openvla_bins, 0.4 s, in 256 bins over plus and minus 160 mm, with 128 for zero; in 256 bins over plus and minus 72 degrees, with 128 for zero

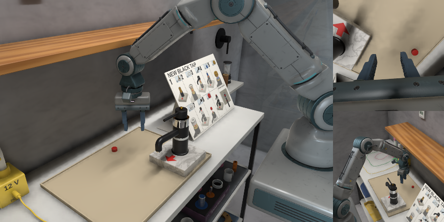R -111 55 916, 0 90 43, -100 1 -2, 46. Base. Camera 1378, 0 -90 -43

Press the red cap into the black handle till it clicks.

74 157 171 128 128 128 106 128 128 128
